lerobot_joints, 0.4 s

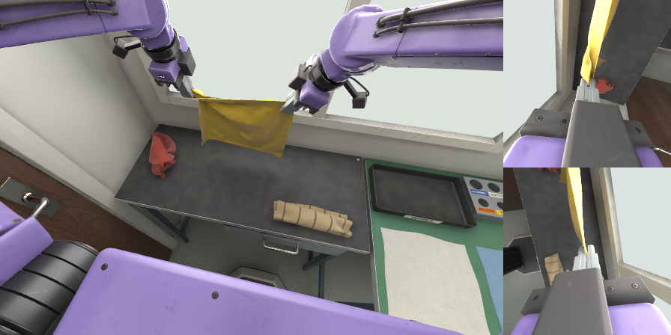R joints 155 6 32 100 9 -42 -56, 515 10 1131, 24 42 -87, 97 -2 26, 5. L joints 155 47 35 107 -39 -81 -28, 518 267 1132, 26 0 -97, -97 1 -26, 2. Torso joints 777. Base. Head 12 58. Camera 118 15 1478, 52 11 -85, 21 -98 0
{"right_j1.pos": 155.1, "right_j2.pos": 5.7, "right_j3.pos": 32.4, "right_j4.pos": 100.5, "right_j5.pos": 9.3, "right_j6.pos": -42.2, "right_j7.pos": -56.1, "right_grip.pos": 5, "left_j1.pos": 154.5, "left_j2.pos": 47.0, "left_j3.pos": 34.6, "left_j4.pos": 107.4, "left_j5.pos": -39.3, "left_j6.pos": -81.2, "left_j7.pos": -28.4, "left_grip.pos": 2, "t1.pos": 776.6, "forward.pos": 0.0, "left.pos": 0.0, "turn_left.pos": 0.0, "pan.pos": 12.1, "tilt.pos": 58.1}

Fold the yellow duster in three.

{"right_j1.pos": 155.1, "right_j2.pos": 5.7, "right_j3.pos": 32.4, "right_j4.pos": 100.5, "right_j5.pos": 9.3, "right_j6.pos": -42.2, "right_j7.pos": -56.1, "right_grip.pos": 0, "left_j1.pos": 154.5, "left_j2.pos": 47.0, "left_j3.pos": 34.6, "left_j4.pos": 107.4, "left_j5.pos": -39.3, "left_j6.pos": -81.1, "left_j7.pos": -28.4, "left_grip.pos": 0, "t1.pos": 776.6, "forward.pos": 0.0, "left.pos": 0.0, "turn_left.pos": 0.0, "pan.pos": 12.0, "tilt.pos": 58.0}
